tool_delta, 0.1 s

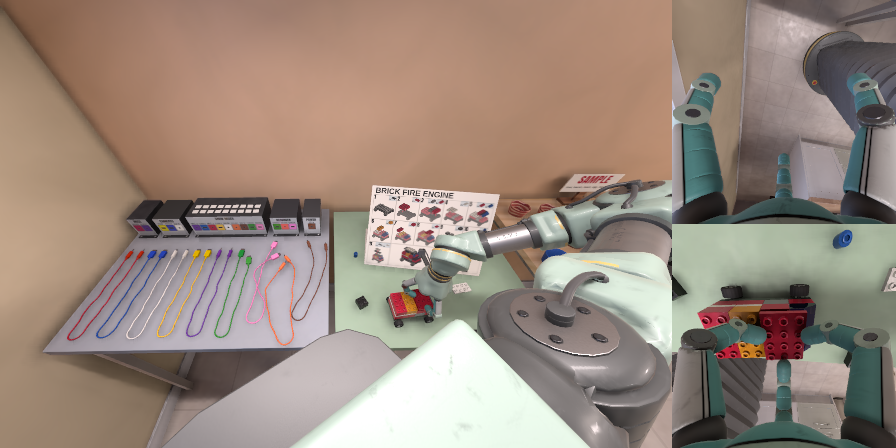R 263 640 315, 1 100 2, 92 0 -39, 43, tips 0 -30 133, 25 14 132, -25 14 132. L -477 295 -80, 0 100 0, 70 0 72, 142, tips 0 82 147, 71 -41 147, -71 -41 147. Base. Head -31 45. Camera 724, 0 71 70, 100 0 0

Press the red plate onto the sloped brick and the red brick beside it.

R500500502501500500485t500503499i497498499m502498499 L500500500500500500500 B500500500
